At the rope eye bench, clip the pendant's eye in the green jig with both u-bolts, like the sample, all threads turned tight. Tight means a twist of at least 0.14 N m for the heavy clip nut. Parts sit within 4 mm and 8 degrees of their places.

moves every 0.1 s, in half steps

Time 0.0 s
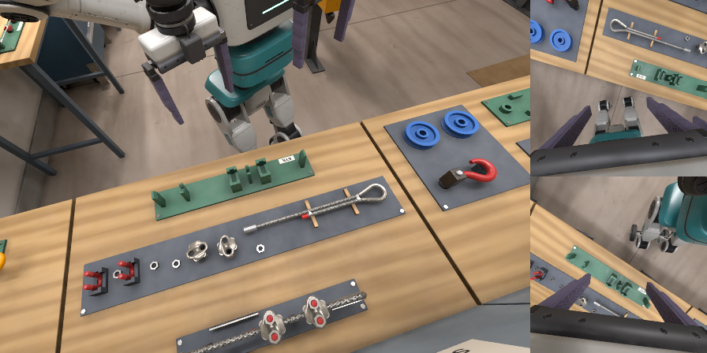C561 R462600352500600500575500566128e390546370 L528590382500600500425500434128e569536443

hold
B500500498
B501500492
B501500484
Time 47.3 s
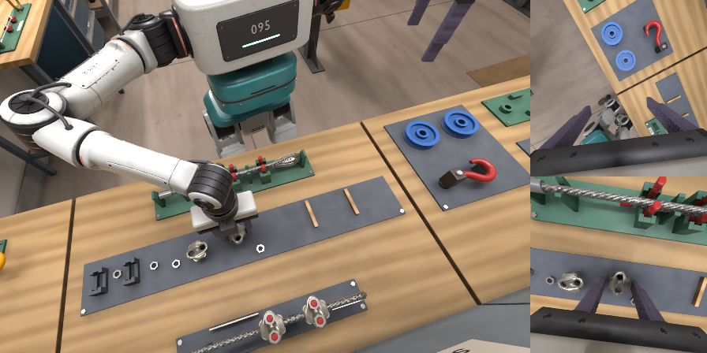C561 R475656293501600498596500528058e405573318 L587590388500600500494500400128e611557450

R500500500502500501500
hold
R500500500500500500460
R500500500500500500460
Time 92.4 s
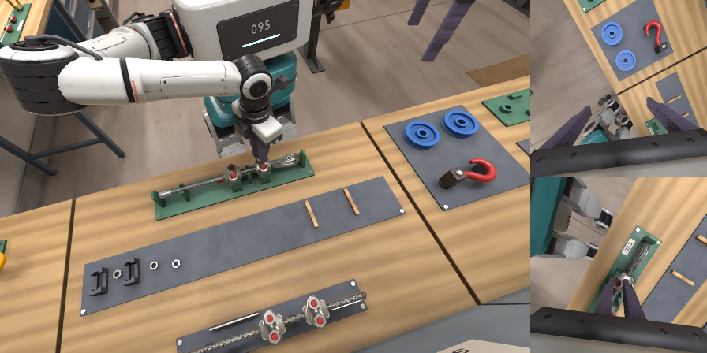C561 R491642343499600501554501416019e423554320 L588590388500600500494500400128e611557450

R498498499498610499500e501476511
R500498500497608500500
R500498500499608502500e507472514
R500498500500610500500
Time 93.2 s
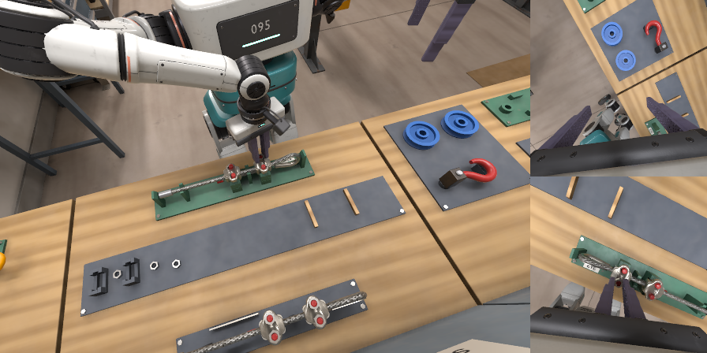C561 R491642343500600501416501446019e425543326 L587590388500600500494500400128e611557450

R498498499500610500500e510466525
R498498499498602499510
R500498500499562502500
R500498500499520502500
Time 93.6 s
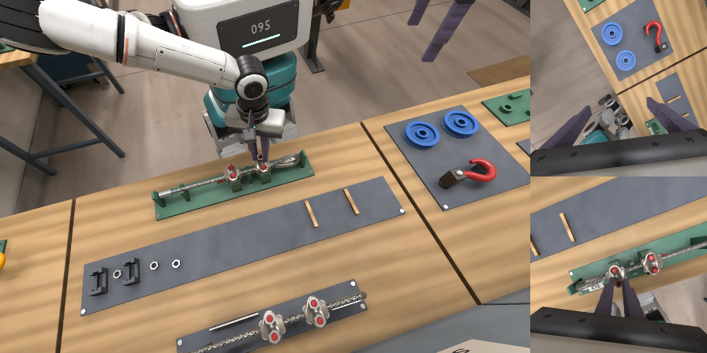C561 R491642343501600501403501522019e427537330 L587590388500600500494500400128e611557450

hold
hold
hold
R500500500500492500500
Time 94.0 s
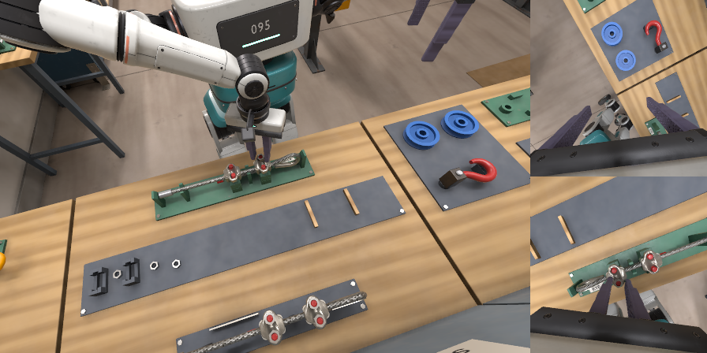C561 R491642343501600500403501523029e427536330 L587590388500600500494500400128e611557450

R500496500500454500500
R500492500500412500500
R500494500500394500500
R500498500500392500500
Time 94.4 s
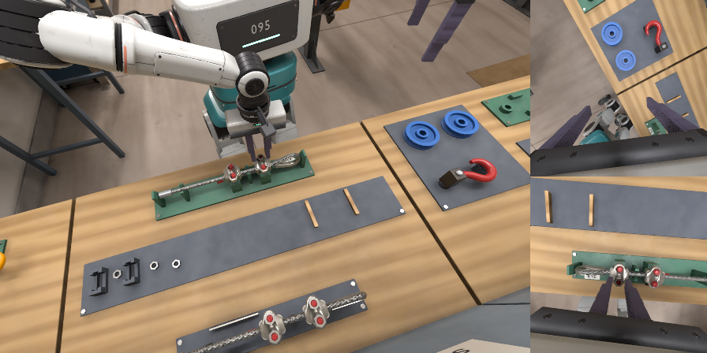C561 R491641343501600500405501468029e425541327 L587590388500600500494500400128e611557450

R500500500500392500500e495526485
R500500500500392500500
R500498500500390500500
R498500499500390500500
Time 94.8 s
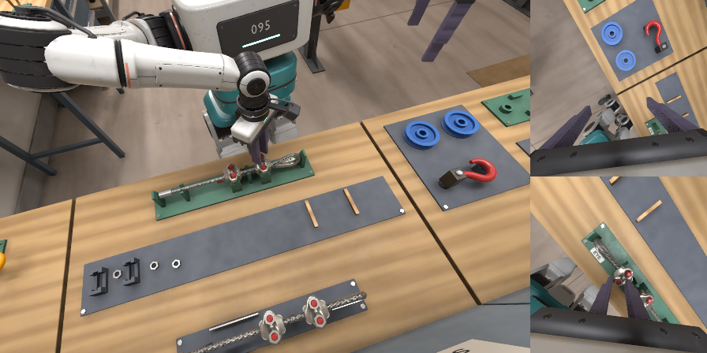C561 R491641343500600501451501413029e423548323 L587590388500600500494500400128e611557450

R500502500500392500500e496520489
R500500500500392500500
R500500500500390500500
R500502500500392500500e499520492
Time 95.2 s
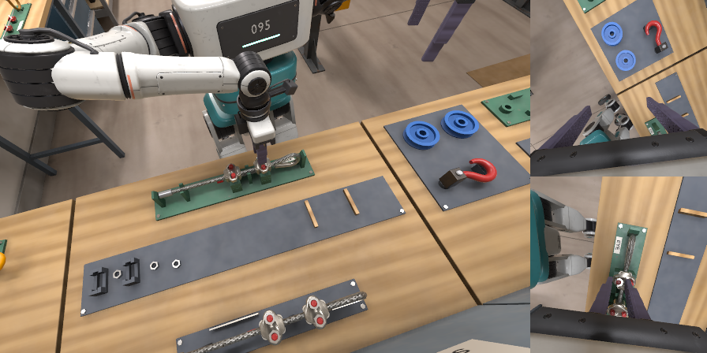C561 R491641343500600500542500409029e422553321 L587590388500600500494500400128e611557450

R500500500500392500500
R500498500500390500500
R500500500500390500500e498516493
R500502500500392500500
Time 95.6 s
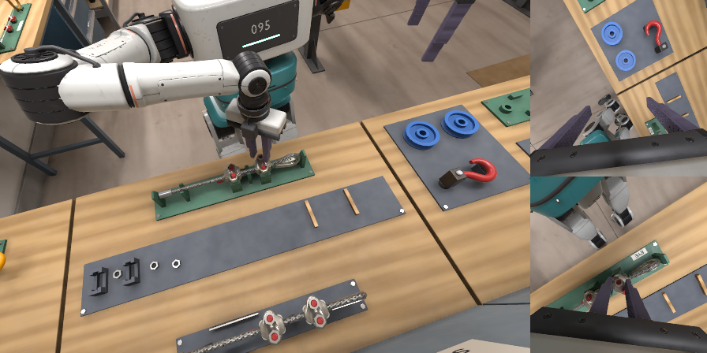C561 R491641343500600500592500460029e422557319 L587590388500600500494500400128e611557450

R499506502500392500500
R500510500499392502500
R501508498500390500500e504516495
R500504500500398500484e500510497
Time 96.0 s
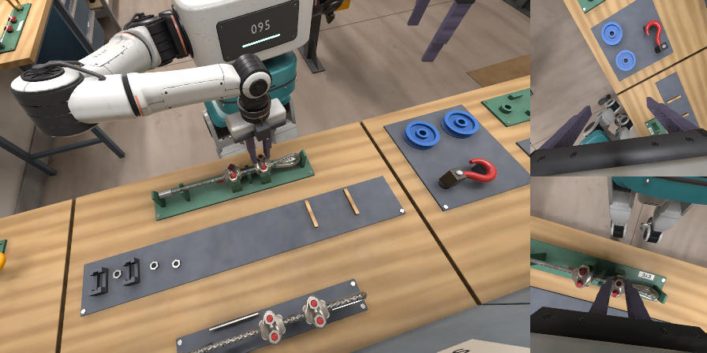C561 R491642343500600500591501541029e422562317 L587590388500600500494500400128e611557450

R500500500500438500500
hold
R500500500500498500500
hold
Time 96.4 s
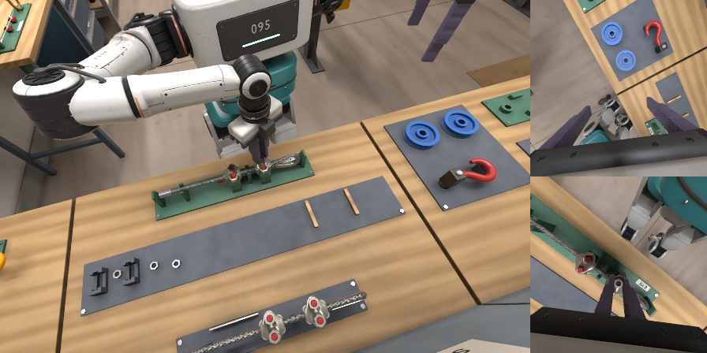C561 R491642343500600500569500572019e422563317 L587590388500600500494500400128e611556451

hold
hold
hold
R500500500500546500500
R500500500500592500500
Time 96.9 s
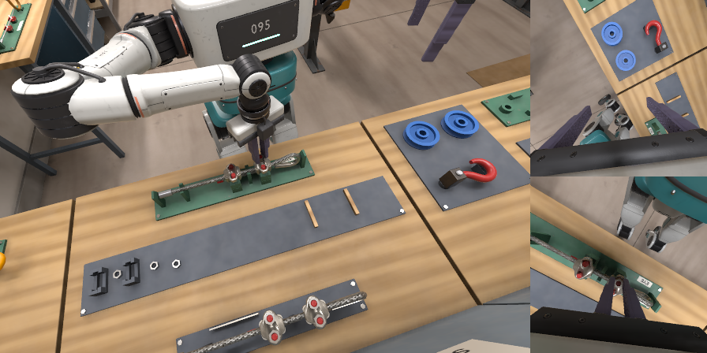C561 R491642343500600500585500553019e422562317 L587590388500600500494500400128e611557451

R500500500500608500500e503482505
R500500500500610500500
R500500500500608500500
R500500500500608500500e503478508
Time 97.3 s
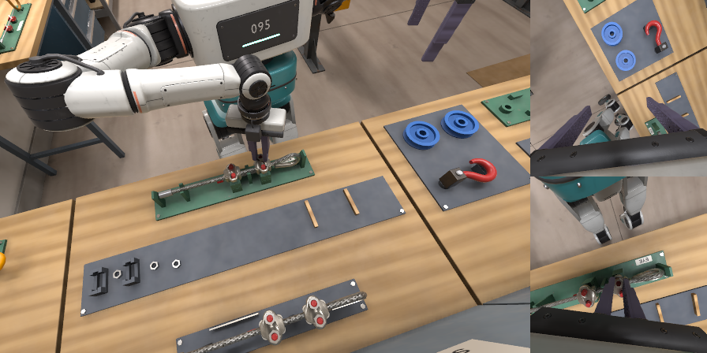C561 R491642343500600500599500484019e422559318 L587590388500600500494500400128e611556451

R498500499499610502500
R498500499499610502500
R500500500500608500500e501480508
R500500500500608500500
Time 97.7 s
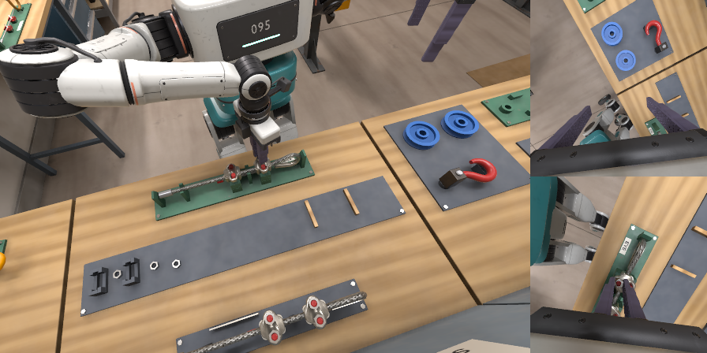C561 R491643343500600501554501416019e423555320 L587590388500600500494500400128e611557451

R500500500499610502500
R500498500499610502500e502474510
R498498499500608500500
R498498499498608499500
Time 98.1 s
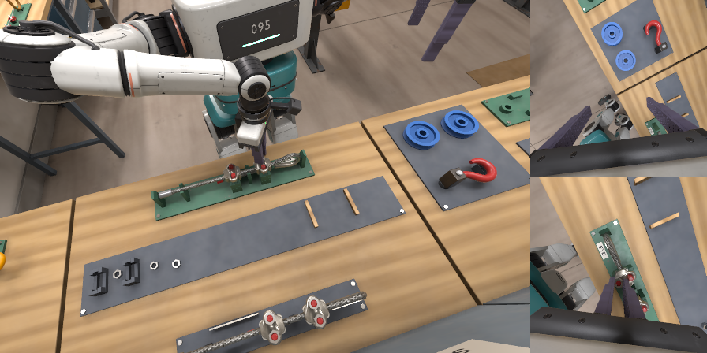C561 R491643343500600501464501407019e423550322 L588590388500600500494500400128e611556450

R498498499499610502500e508472515
R500498500499610502500
R500498500499608502500
R500498500499608502500e511470518
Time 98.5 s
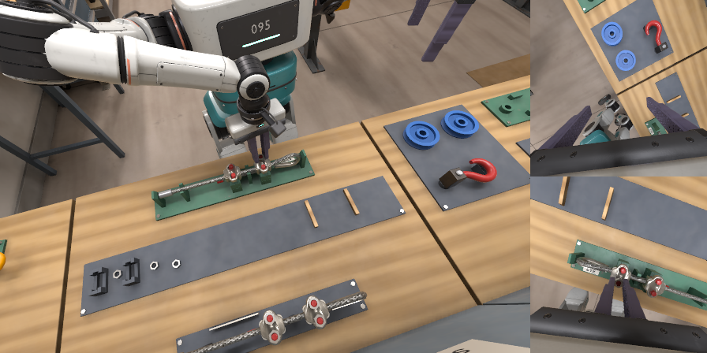C561 R491643343501600501406501465019e424545325 L587590388500600500494500400128e611557450

R498498499500610500500
R498498499500602500510
R498498499499562502500
hold
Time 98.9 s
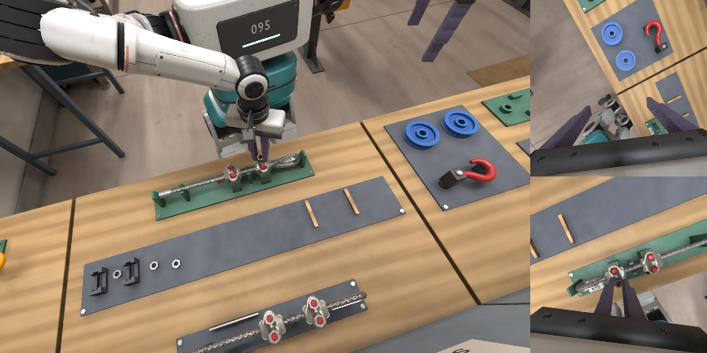C561 R491643343501600500403501523022e426540328 L587590388500600500494500400128e611557450

R500498500499502502500
R500500500500500500500
hold
R500500500500492500500e503496503
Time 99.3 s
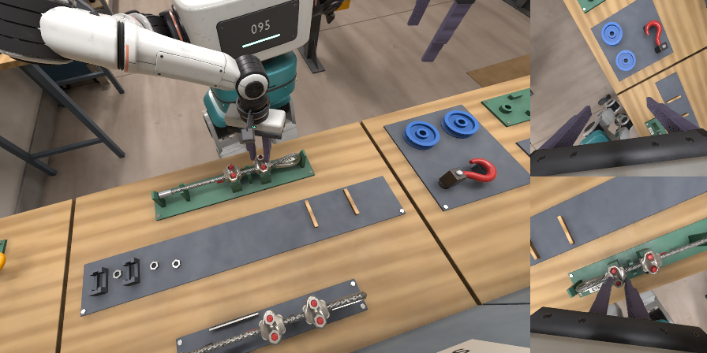C561 R491642343501600500403501523029e426539328 L587590388500600500494500400128e611557450

R502494501500454500500
R500490500500412500500
R500492500500394500500
R500498500500392500500
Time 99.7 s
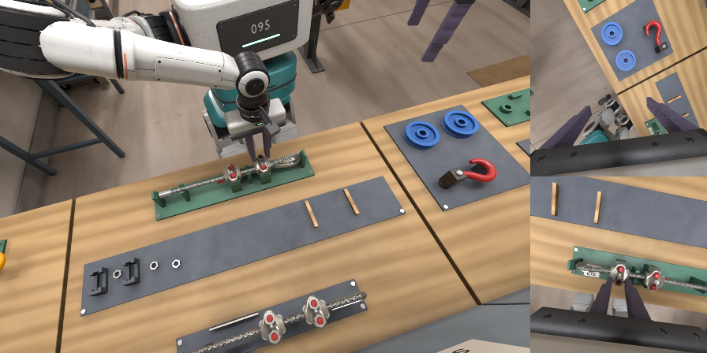C561 R491641343500600501405501468029e424543326 L587590388500600500494500400128e611557451

R500500500500392500500e496524486
R500500500500390500500
R500500500500390500500
R500500500500392500500
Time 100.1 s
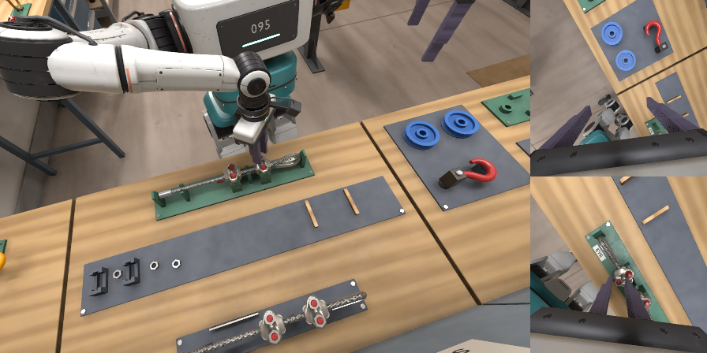C561 R491641343500600501460500408029e423549322 L587590388500600500494500400128e611556451

R500500500500392500500e497520492
R500500500500390500500
R500500500500390500500
R500500500500392500500e499518492
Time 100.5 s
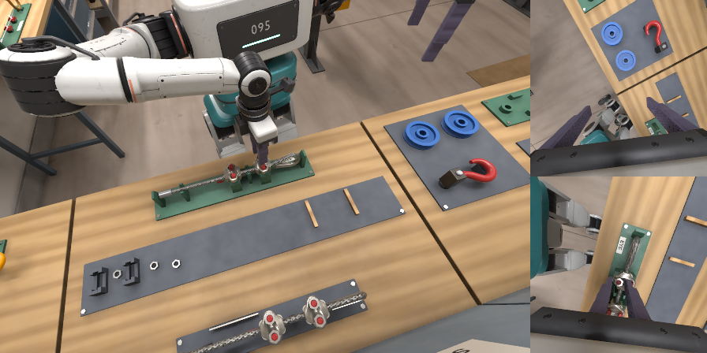C561 R491641343500600500551500414029e422554320 L587590388500600500494500400128e611557450

R500500500500392500500
R500500500500392500500
R500500500500392500500e500516494
R500502500500390500500
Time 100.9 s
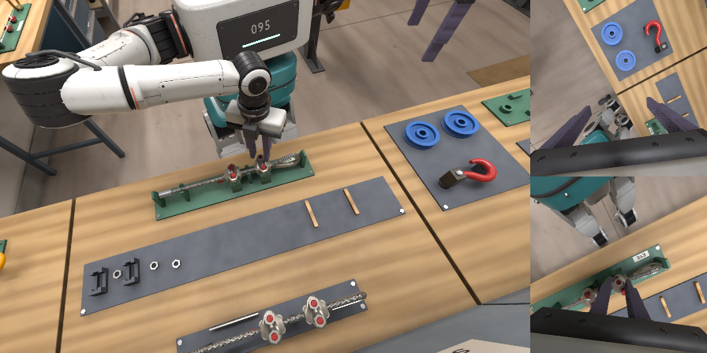C561 R491641343500600500595500469029e422558319 L587590388500600500494500400128e611557450

R500506500500390500500
R500512500500392500500e502520494
R500508500499392502500e504514495
R500502500499398502484e501512496
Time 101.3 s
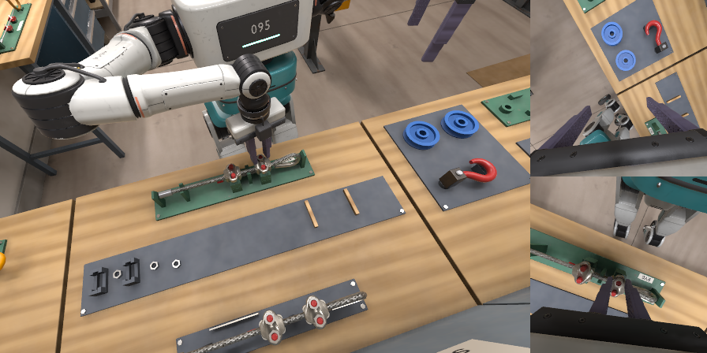C561 R491642343500600499586500550029e422563317 L587590388500600500494500400128e611557450

R500500500500436500500
hold
hold
R500500500500508500500
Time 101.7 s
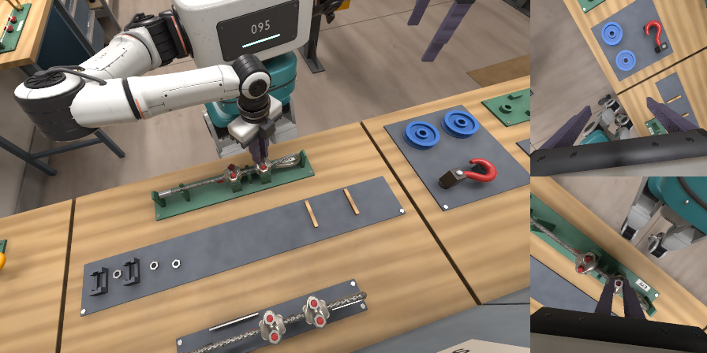C561 R491642343500600499569500573019e422564317 L587590388500600500494500400128e611557450

R500500500500546500500
R500500500500588500500
R500500500500606500500e503482505
R500500500500610500500
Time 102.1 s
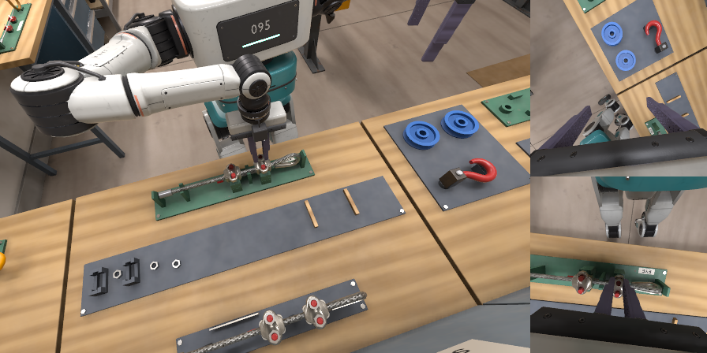C561 R491642343500600500597500525019e422562317 L587590388500600500494500400128e611557450

R500500500500610500500
R500500500500608500500e502480507
R500500500500608500500
R498500499499610502500
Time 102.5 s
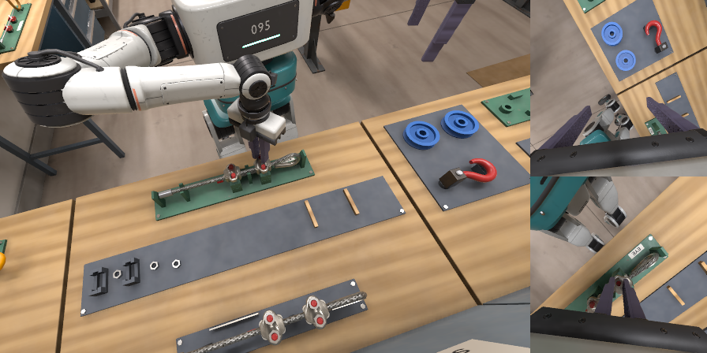C561 R491643343500600500577500436019e422558319 L587590388500600500494500400128e611557450

R498500499500610500500e503478508
R500500500500608500500
R500500500500608500500
R500500500499610502500e505478510
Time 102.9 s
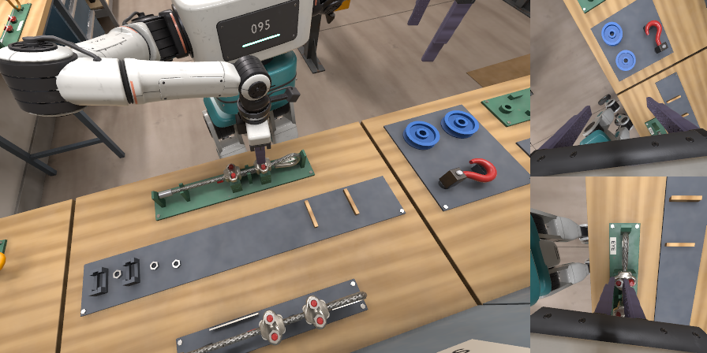C561 R491643343500600501515501401019e423554320 L587590388500600500494500400128e611556451

R498498499499610502500
R498498499499608502500
R500498500500608500500e504472514
R500498500500610500500
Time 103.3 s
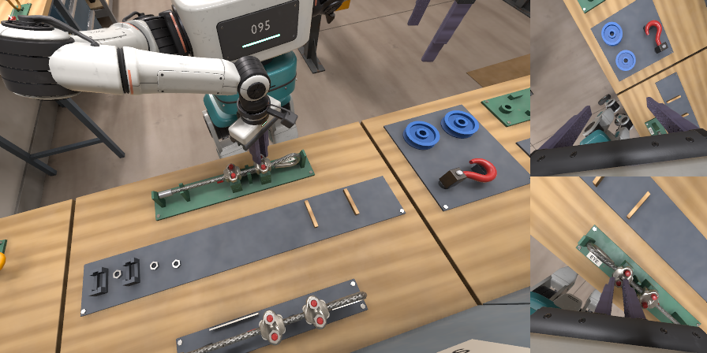C561 R491643343500600501429501430019e423549323 L587590388500600500494500400128e611557450

R500498500499610502500
R500498500499608502500
R498498499499608502500e510468519
R498498499499602502510
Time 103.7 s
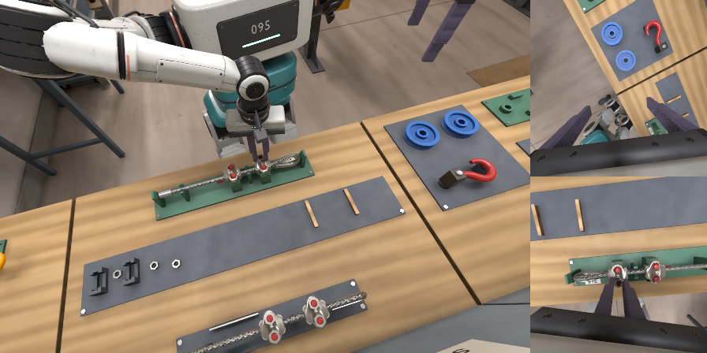C561 R491643343501600501400501505019e425543326 L587590388500600500494500400128e611557450

R500498500499564502500
hold
R500498500500502500500
hold
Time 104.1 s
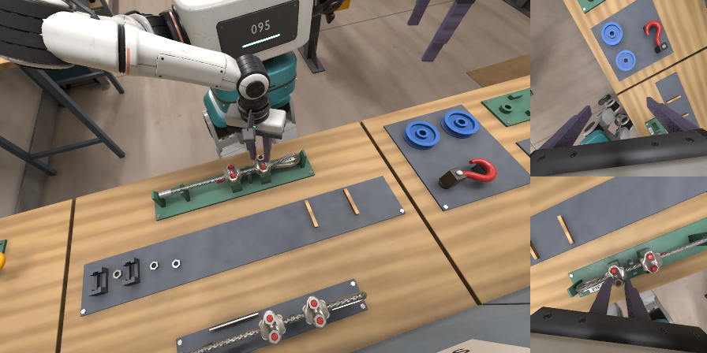C561 R491642343501600500403500524029e426541327 L587590388500600500494500400128e611557450

hold
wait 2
R500494500500456500500
R500490500500412500500
R500492500500400500500
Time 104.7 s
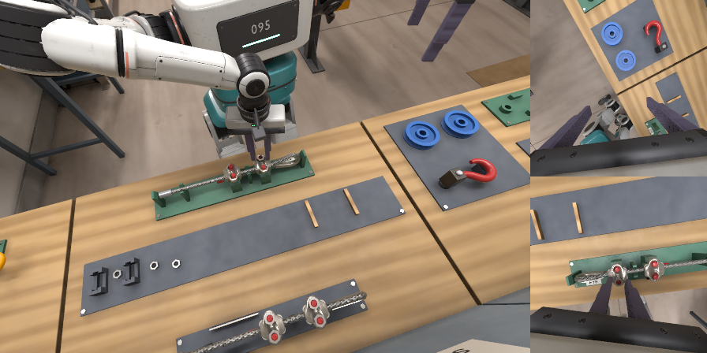C561 R491641343500600501400500490029e424543326 L587590388500600500494500400128e611557450

R500496500500400500500e493522486
R500500500500398500500
R500502500500398500500
R500500500500398500500e495520490
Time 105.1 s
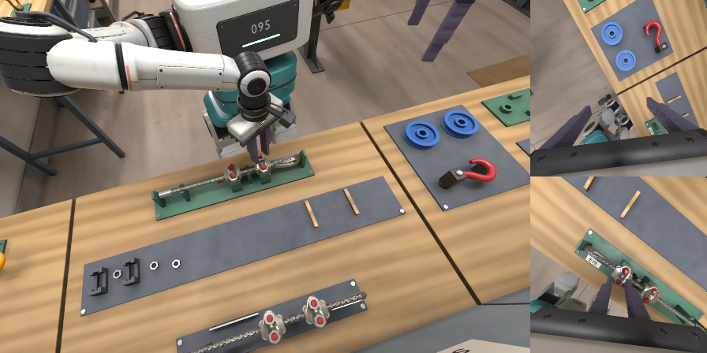C561 R491641343500600501436500423029e423549323 L587590388500600500494500400128e611557451

R501500498500398500500
R500500500500398500500
R500500500500398500500e496522489
R500500500500398500500
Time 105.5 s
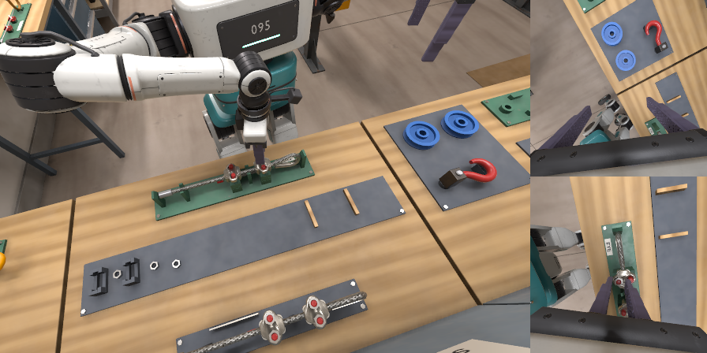C561 R491641343500600500509500400029e423554320 L587590388500600500494500400128e611557450

R500502500500398500500e498516493
R500506500500398500500
R500510500500398500500
R500508500502398501500e499520492
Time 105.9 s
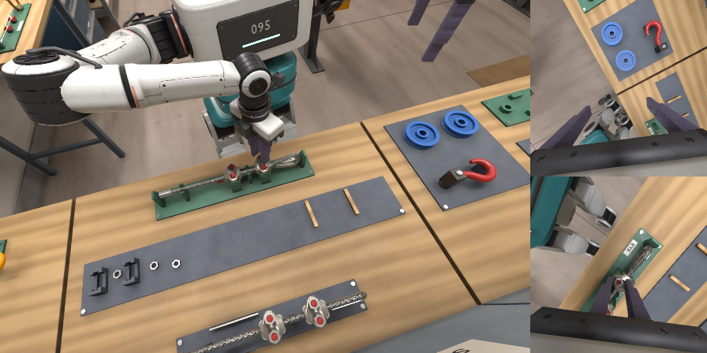C561 R491642343500600499577500436029e422558319 L587590388500600500494500400128e611557450

R497508500502404501484e501514496
R500504500500442500500
R500500500500480500500
hold
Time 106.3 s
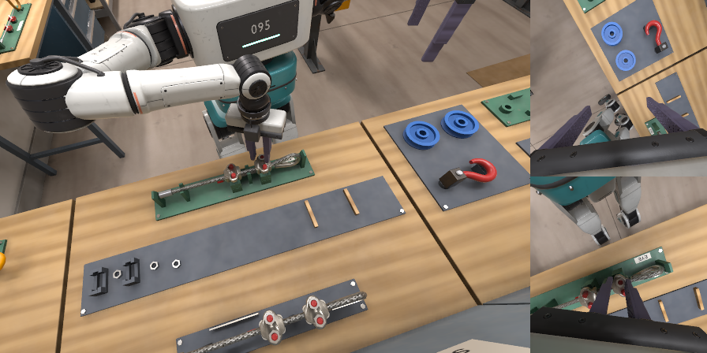C561 R491643343500600500597500477029e422560318 L587590388500600500494500400128e611557450

hold
hold
R500500500500508500500
R500500500500544500500
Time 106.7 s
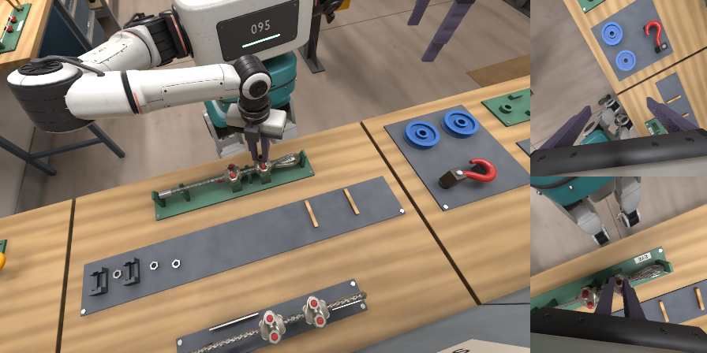C561 R491643343500600500597500475019e422560318 L587590388500600500494500400128e611557450

R500500500500582500500
R500500500500600500500e502482507
R500500500500602500500
R500500500500602500500
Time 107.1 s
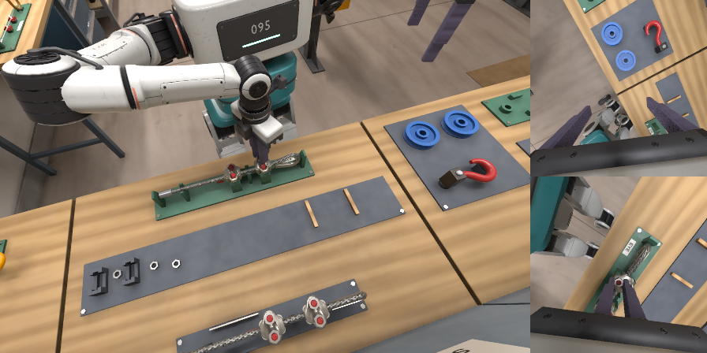C561 R491643343500600501558501418019e422557319 L588590388500600500494500400128e611557450

R500500500500602500500e503480508
R500500500499602502500
R498500499499602502500
R498500499500602500500
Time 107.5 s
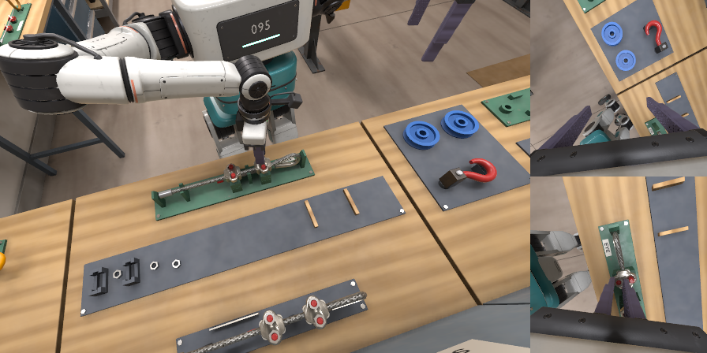C561 R491643343500600501483501401019e423553321 L588590388500600500494500400128e611557450

R498500499500602500500e505474512
R498500499499602502500
R500500500499602502500
R498500499499602502500
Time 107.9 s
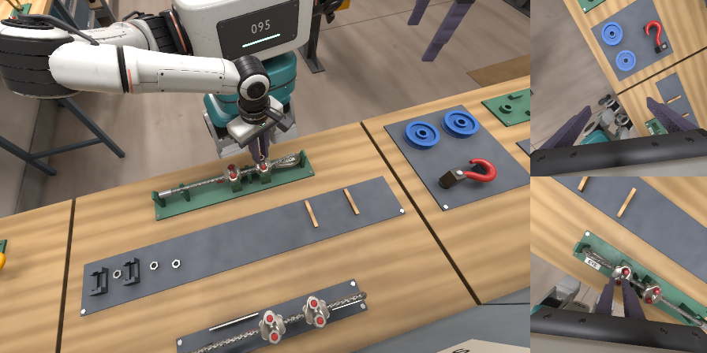C561 R491643343500600501418501442019e423548323 L588590388500600500494500400128e611557451

R500500497499602502500
R498500499499602502500e511470518
R498500499499596502510
R498500499499560502500
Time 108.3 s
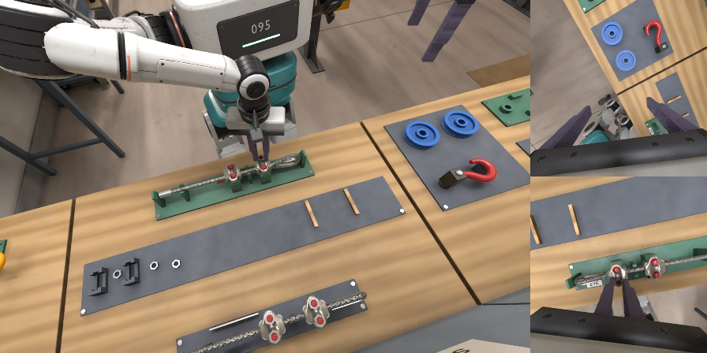C561 R492643343501600501401501514019e425543326 L588590388500600500494500400128e611557451

hold
R497500497500504500500
hold
hold
